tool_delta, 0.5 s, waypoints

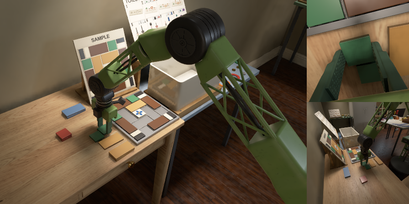R -124 881 925, 0 100 0, 72 0 -69, 46. Base. Camera 890, 6 61 79, 100 -10 0

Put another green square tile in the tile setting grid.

R501501481500500500490 B500500500
